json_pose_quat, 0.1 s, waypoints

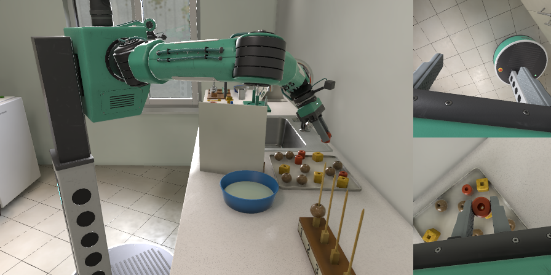R 561 -570 1080, 23 -52 -82, -92 -40 0, 24. L 442 514 1217, 0 0 -100, 0 -100 0, 110. Base. Camera -229 -1082 1409, 51 78 -36, 84 -55 -1
{"right": {"position": [0.561, -0.570, 1.080], "rotation": [0.163, 0.798, -0.523, 0.251], "gripper": 0.024}, "left": {"position": [0.442, 0.514, 1.217], "rotation": [0.001, 1.000, 0.000, -0.001], "gripper": 0.110}, "base": [0.000, 0.000, 0.000]}

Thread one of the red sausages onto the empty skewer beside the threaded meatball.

{"right": {"position": [0.470, -0.623, 1.125], "rotation": [0.140, 0.844, -0.445, 0.266], "gripper": 0.023}, "left": {"rotation": [0.000, 1.000, 0.000, 0.000]}, "base": [0.000, 0.000, -0.001]}
